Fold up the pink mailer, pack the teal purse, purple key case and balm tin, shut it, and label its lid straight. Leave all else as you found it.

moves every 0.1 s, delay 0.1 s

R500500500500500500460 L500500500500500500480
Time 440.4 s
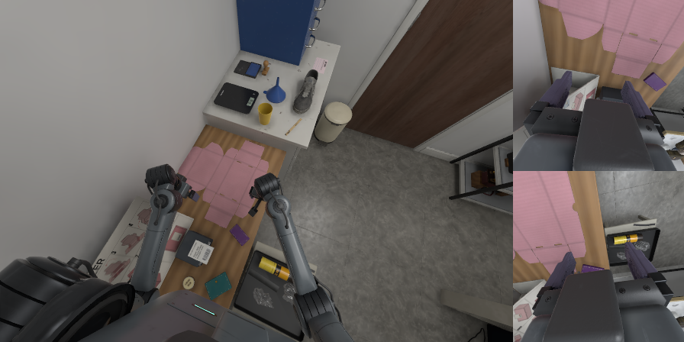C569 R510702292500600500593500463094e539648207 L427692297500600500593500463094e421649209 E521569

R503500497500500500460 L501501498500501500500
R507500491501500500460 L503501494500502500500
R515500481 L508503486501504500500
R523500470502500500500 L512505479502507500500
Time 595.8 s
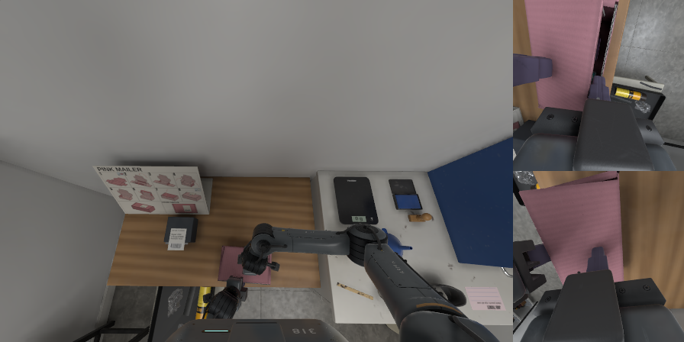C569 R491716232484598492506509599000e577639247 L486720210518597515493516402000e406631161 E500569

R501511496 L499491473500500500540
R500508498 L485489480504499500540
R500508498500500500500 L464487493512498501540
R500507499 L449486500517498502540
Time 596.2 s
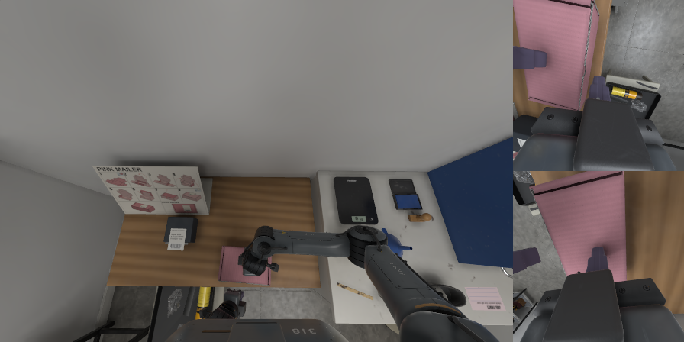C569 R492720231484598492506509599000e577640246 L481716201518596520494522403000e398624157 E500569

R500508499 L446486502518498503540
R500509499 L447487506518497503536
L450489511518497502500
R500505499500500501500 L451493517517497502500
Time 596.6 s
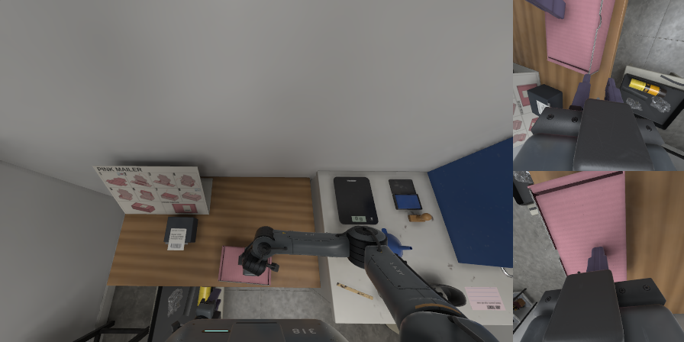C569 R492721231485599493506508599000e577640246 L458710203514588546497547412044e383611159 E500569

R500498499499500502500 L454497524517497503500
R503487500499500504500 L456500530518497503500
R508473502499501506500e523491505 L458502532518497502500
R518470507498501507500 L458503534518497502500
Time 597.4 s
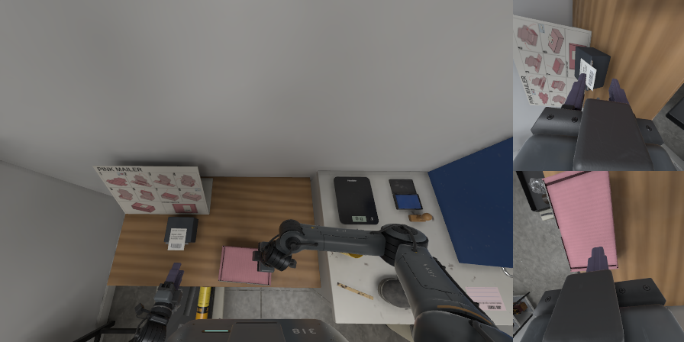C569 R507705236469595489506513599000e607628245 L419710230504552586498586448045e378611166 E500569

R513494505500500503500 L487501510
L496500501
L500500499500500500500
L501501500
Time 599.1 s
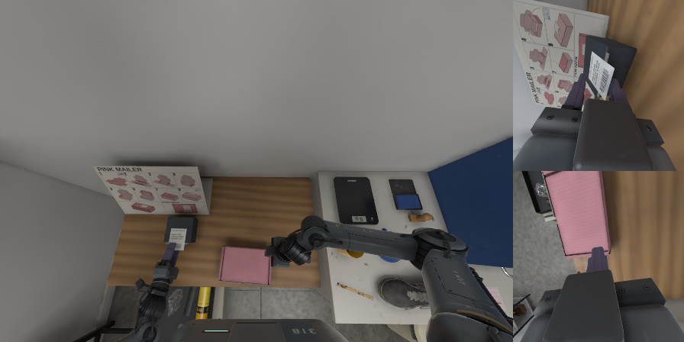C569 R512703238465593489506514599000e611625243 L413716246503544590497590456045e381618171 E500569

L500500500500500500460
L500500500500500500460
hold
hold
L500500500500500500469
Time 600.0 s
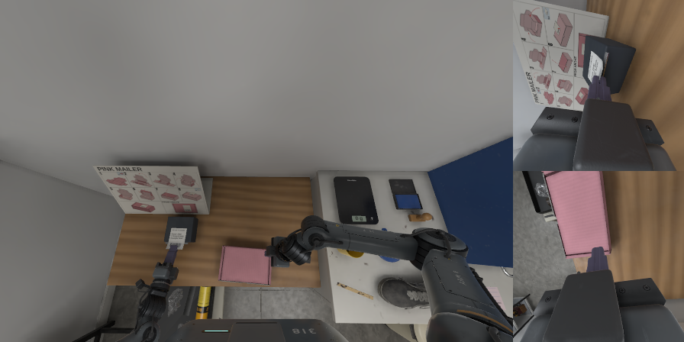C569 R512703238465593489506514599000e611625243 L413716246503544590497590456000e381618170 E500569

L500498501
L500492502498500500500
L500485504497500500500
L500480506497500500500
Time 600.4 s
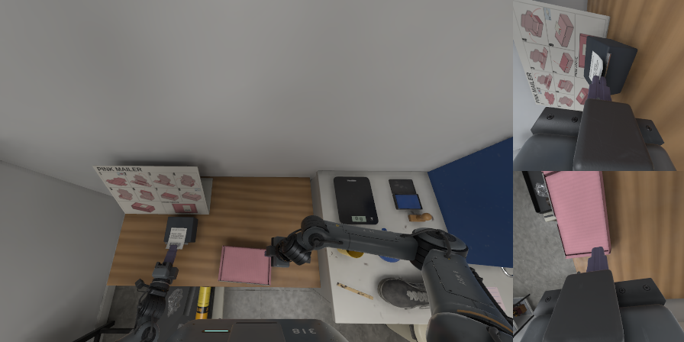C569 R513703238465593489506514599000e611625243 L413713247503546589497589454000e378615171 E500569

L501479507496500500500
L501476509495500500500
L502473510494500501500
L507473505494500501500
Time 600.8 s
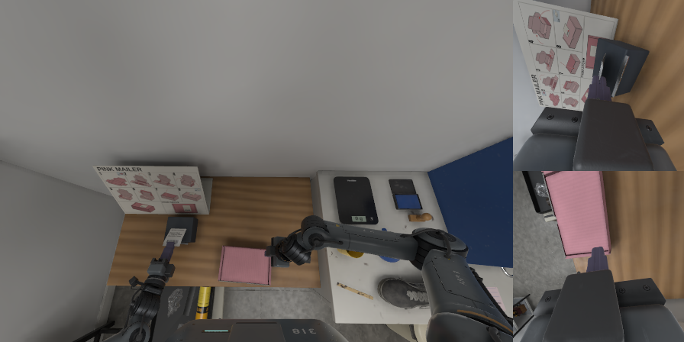C569 R512703238465593489506514599000e611625243 L414703250503552585497585448000e370606176 E500569

L516477497495500500500
L531488489497501500500
L544499485498501500500
L550503483
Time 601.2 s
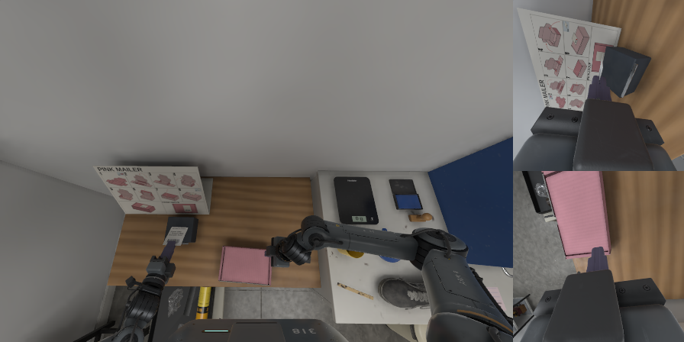C569 R512703238465593489506514599000e611625243 L424695248503558581496582442000e372607173 E500569

L550503483499501500500
L549503483498501500500e531525481
L549503483498501500500
L549503484498501500500
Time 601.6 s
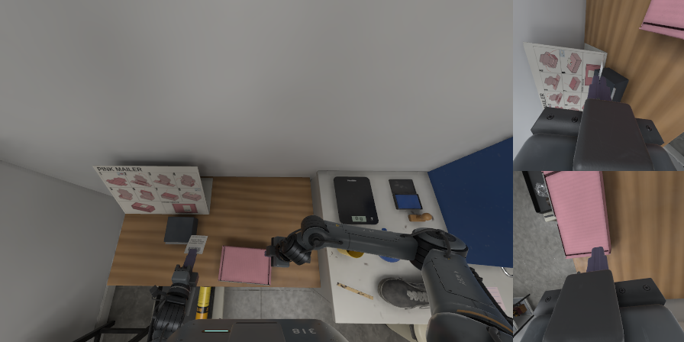C569 R512703238465593489506514599000e611625243 L446697240504560580495580440000e386618163 E500569

L549504483498501500500
L549503483498501500500
L549503483498501500500
L548503483
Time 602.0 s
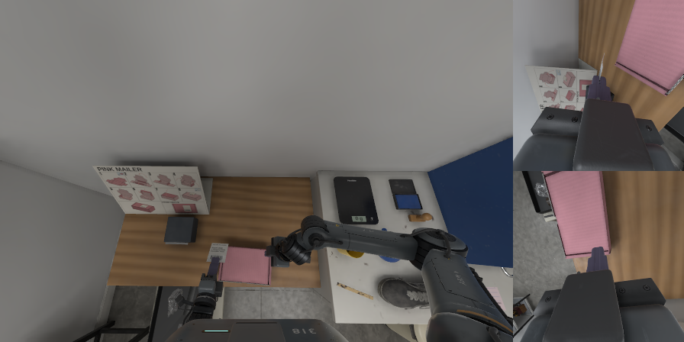C569 R512703238466593489506514599000e611625243 L468698233504562578494578438000e404626155 E500569

L549503483498501500500
L549503483498501500500
L545503485498501500500
L528502490
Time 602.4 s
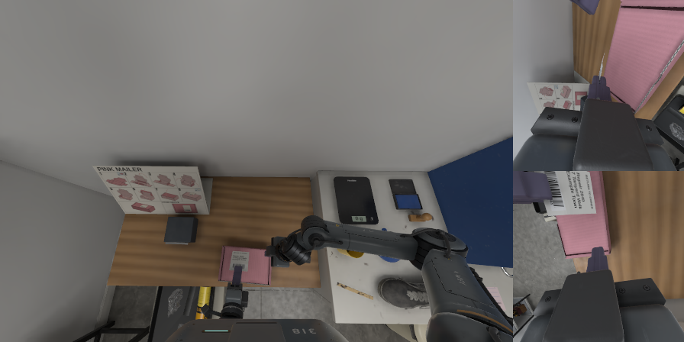C569 R512703238466593489506514599000e611625243 L489700225505564577493577436000e422629150 E500569

hold
hold
hold
L500507501
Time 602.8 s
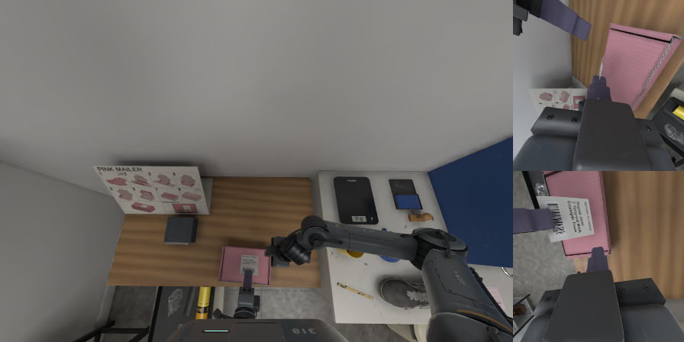C569 R512703238465593489506514599000e611625243 L494700223505565576493576435000e424630149 E500569

L500515501
L499517500
R499500500 L499516498
R495503499500500499500 L499515494
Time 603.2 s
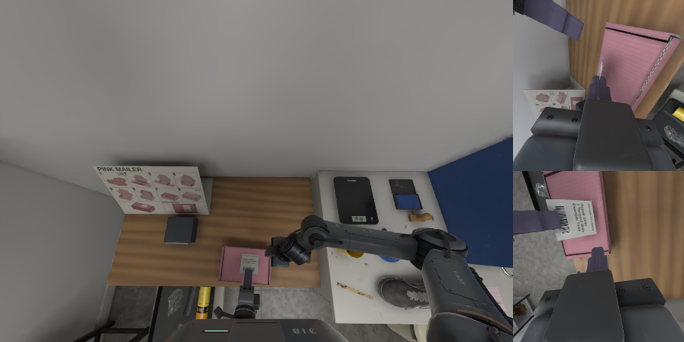C569 R512703238465593489506514599000e611625243 L493706223505565576493576436000e426631151 E500569

R489506497500500498500 L499515492
R479512494499500497500 L498516492
R472517492499501495500 L499517494
R469518492500501495500e459518509 L499517496
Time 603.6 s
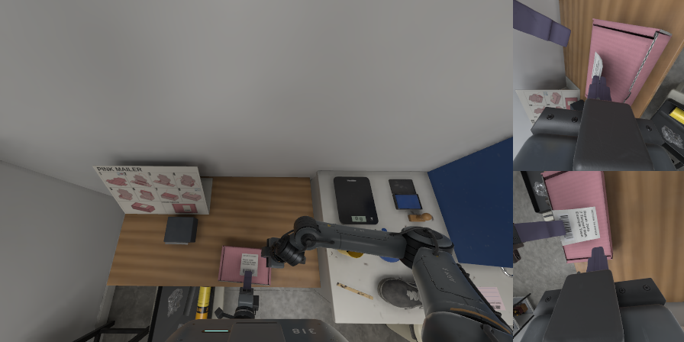C569 R506707236469594488506514599000e600631245 L493713220506565576493576436000e427632151 E500569

R473519493500500495500 L499515498
R483520495 L500508499
R491520496500500498500
R497519497
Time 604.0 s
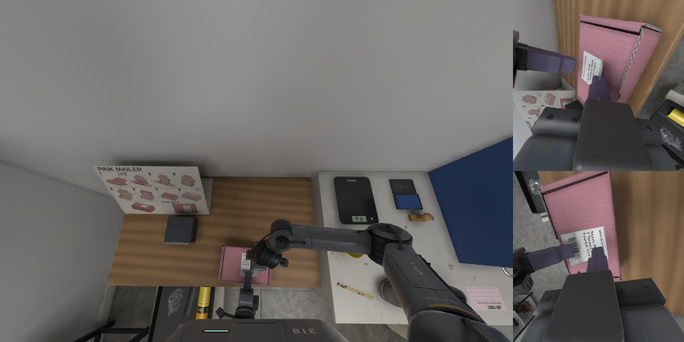C569 R496716234475596488508514599000e588636246 L493718219505565576493576436000e429633152 E500569

R499516498 L500500499500500500513
R501509499
hold
L500500498
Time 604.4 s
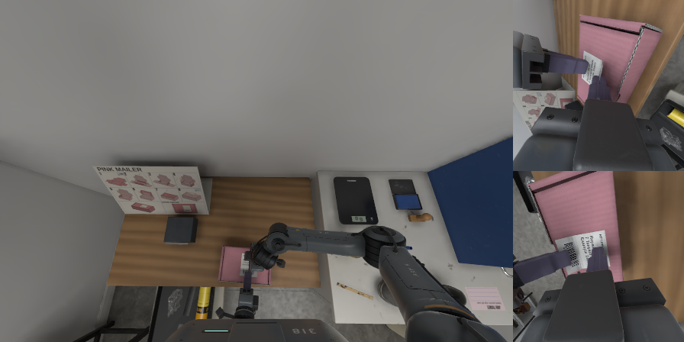C569 R495720233475596489508514599000e587637245 L493718219505565576493576436007e429633152 E500569

L500499498
hold
L500499498
L499499492
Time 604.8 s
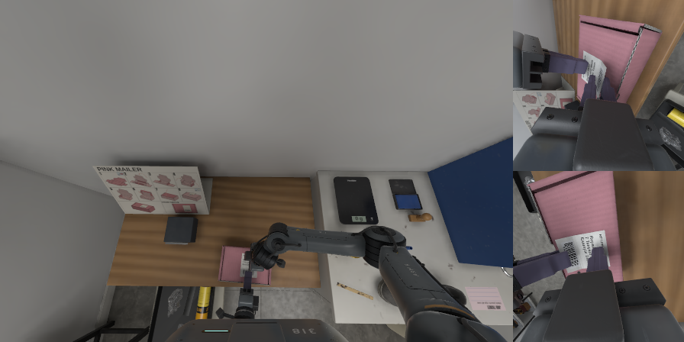C569 R495720233475596489508514599000e587637245 L493718219505565576493576436013e429633152 E500569

L498498484
L497496480
L495494480e492494495
L489490482498500500500e484492495
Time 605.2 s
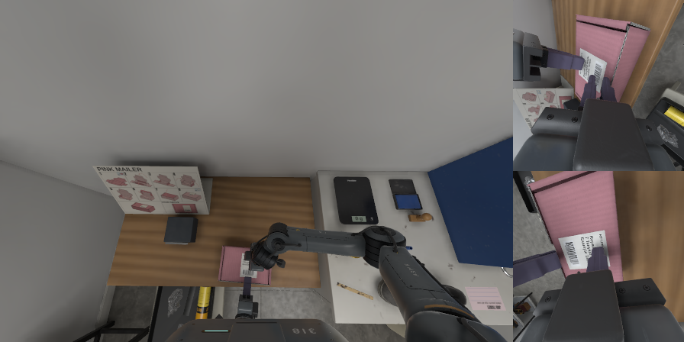C569 R495720233475596489508514599000e587637245 L492716212505565576493576435013e427630149 E500569

R501504498500500500520 L481484486497500500540e476487492
R500497496501500499500 L471478488495500500540
R500491492502500497500 L462474490494500501540
R498492485504500492500 L456476495493500501540
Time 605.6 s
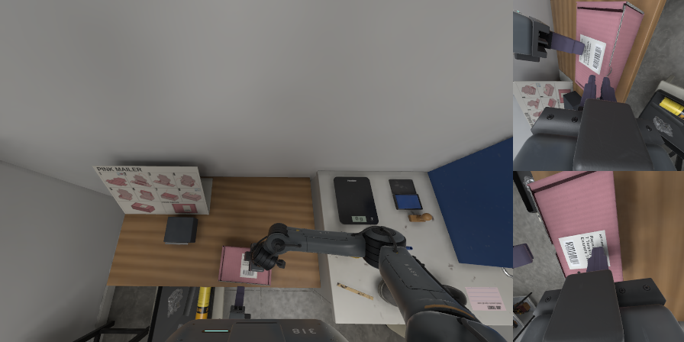C569 R495718232477597490508512599003e586638245 L482708206506570572493572431013e412622146 E500569

R498498480507499488500 L454480501493500501540
R497503481507499488500 L451482503492500501540
R499506485506500489500 L455484503492500500540
R500511493506500491500 L473491503495500500540
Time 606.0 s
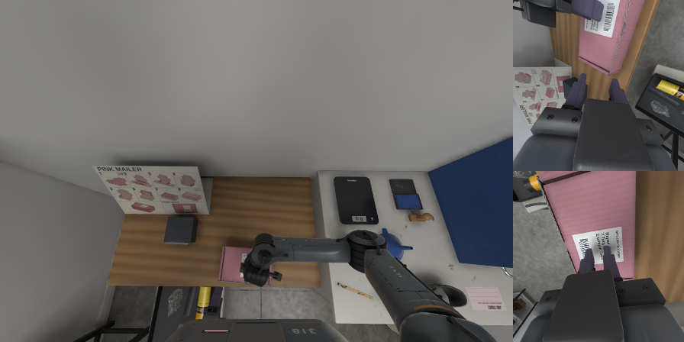C569 R494718224492600498508502600020e572643241 L461699206505578563492563423053e391611151 E500569

R500514497504499493500 L492497501499500500540
R502509499502500496500 L502500500
R502506499
hold
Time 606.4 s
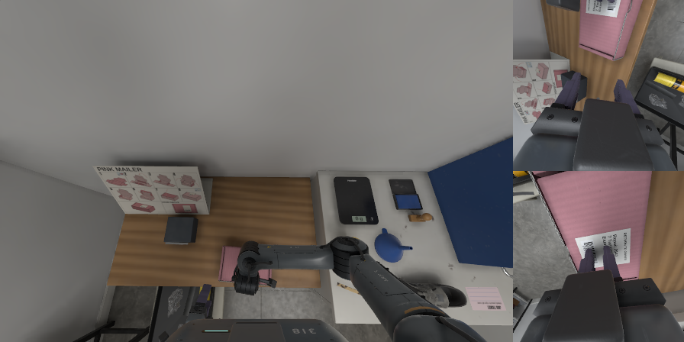C569 R494721223500600504508496600020e566645239 L457698206505579561492561421079e389610152 E500569

R502505499
R502500499e500498503
R502494499500500500540e498497505
R501484500500500501540e490488524
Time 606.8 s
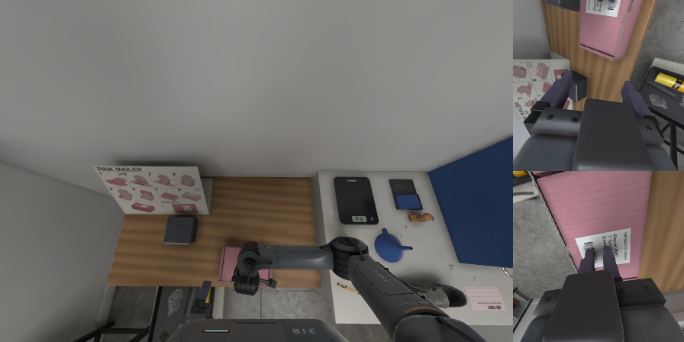C569 R494721223501600504508496600020e566644240 L457698206505579561492561421093e389610152 E500569

R502477500500500501540e478471551
R509475501500500500540e479463557
R524475499499500501540e497465546
R535474494498500502540e513466539
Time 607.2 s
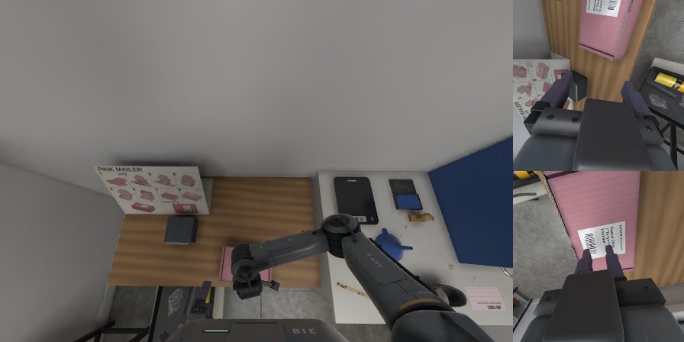C569 R497711223499600504508496600043e561631260 L457698207505579561492561421093e389610151 E500569

R540474494498500503540e517464536
R538475495498500503534e517461533
R539475495498500503500e524467524
R534478495498500503500e530478512
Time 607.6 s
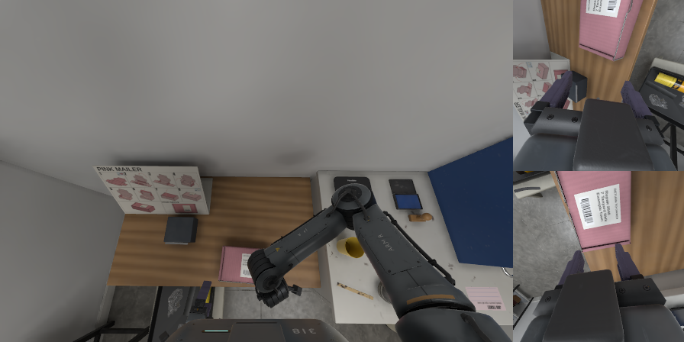C569 R514700220494600502508498600060e569615274 L457698206505579561492561421093e389610152 E500569

R519488496
hold
hold
hold
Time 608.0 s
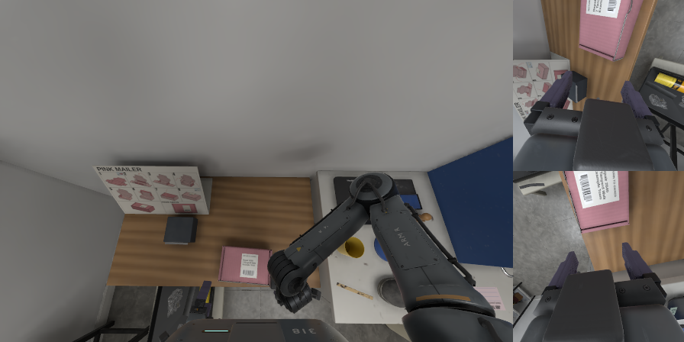C569 R521695219492600501508500600094e574613275 L457698206505579561492561421093e389610152 E500569

hold
hold
R500500500
hold
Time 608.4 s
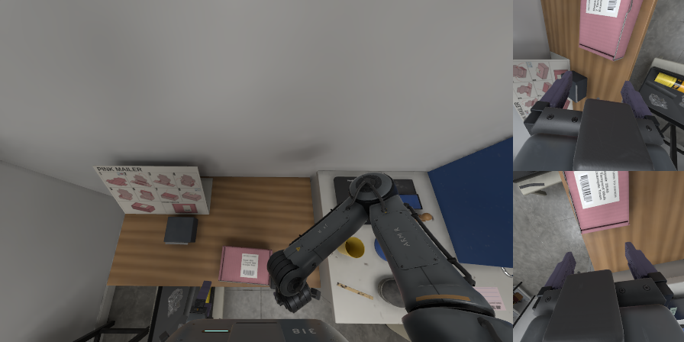C569 R521695219492600501508500600094e574613275 L457698206505579561492561421093e389610152 E500569

hold
hold
hold
hold
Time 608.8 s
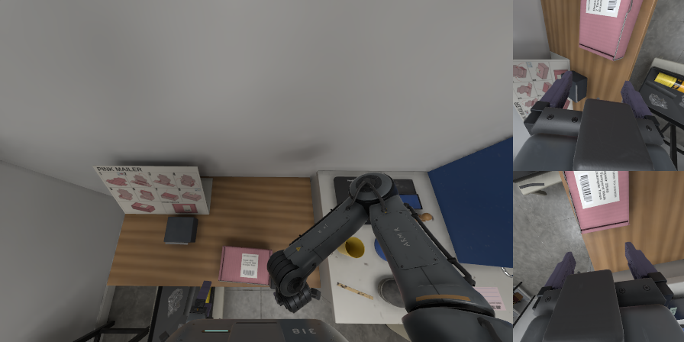C569 R521695219492600501508500600094e574613275 L457698206505579561492561421093e389610152 E500569

hold
hold
hold
hold
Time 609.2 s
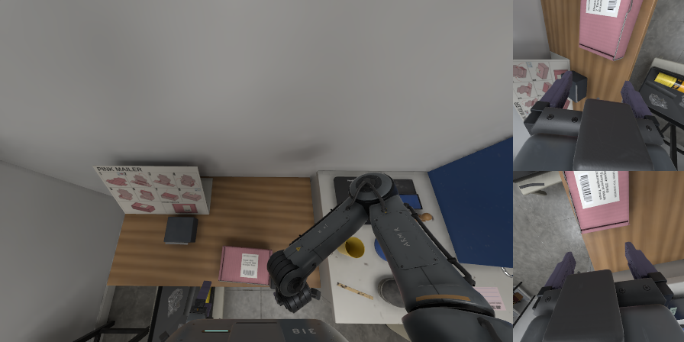C569 R521695219492600501508500600094e574613275 L457698206505579561492561421093e389610152 E500569

done
